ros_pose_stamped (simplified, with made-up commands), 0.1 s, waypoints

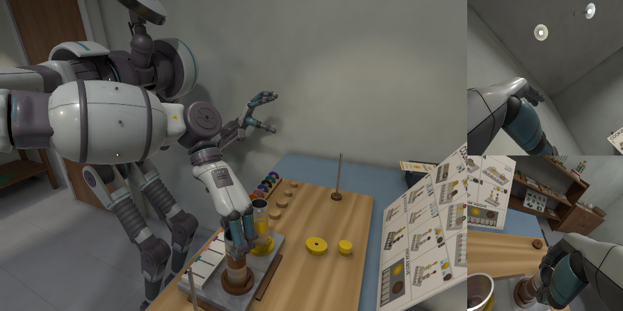R 646 -318 158, 0 0 -100, 80 -60 0, 35, tips 20 28 153, 34 83 155, 8 84 154. L 476 312 250, 100 -1 -2, -1 9 -100, 119, tips 21 14 152, 30 -130 154, 6 -130 154. Base. Camera 876 -690 543, -47 79 -40, 87 49 -5
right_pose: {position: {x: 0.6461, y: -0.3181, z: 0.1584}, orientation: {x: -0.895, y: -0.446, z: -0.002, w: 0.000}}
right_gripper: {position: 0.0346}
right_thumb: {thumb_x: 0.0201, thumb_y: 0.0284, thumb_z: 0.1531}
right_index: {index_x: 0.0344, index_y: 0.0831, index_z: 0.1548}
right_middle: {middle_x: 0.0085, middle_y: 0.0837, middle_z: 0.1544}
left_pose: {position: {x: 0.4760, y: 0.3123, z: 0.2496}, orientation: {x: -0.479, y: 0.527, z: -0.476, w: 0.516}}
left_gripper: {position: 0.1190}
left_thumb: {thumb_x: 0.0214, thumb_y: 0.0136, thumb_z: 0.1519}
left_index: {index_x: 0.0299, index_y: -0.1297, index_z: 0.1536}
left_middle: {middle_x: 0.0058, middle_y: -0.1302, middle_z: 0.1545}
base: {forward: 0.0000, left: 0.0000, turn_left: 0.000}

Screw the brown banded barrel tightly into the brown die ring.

right_pose: {position: {x: 0.6476, y: -0.3173, z: 0.1577}, orientation: {x: -0.959, y: -0.282, z: 0.000, w: -0.004}}
right_gripper: {position: 0.0202}
right_thumb: {thumb_x: 0.0271, thumb_y: 0.0544, thumb_z: 0.1461}
right_index: {index_x: 0.0323, index_y: 0.0681, index_z: 0.1508}
right_middle: {middle_x: 0.0084, middle_y: 0.0747, middle_z: 0.1514}
left_pose: {position: {x: 0.4775, y: 0.3136, z: 0.2485}, orientation: {x: -0.483, y: 0.528, z: -0.476, w: 0.512}}
left_thumb: {thumb_x: 0.0214, thumb_y: 0.0135, thumb_z: 0.1519}
left_index: {index_x: 0.0299, index_y: -0.1296, index_z: 0.1536}
left_middle: {middle_x: 0.0058, middle_y: -0.1301, middle_z: 0.1545}
base: {forward: -0.0003, left: 0.0003, turn_left: 0.001}
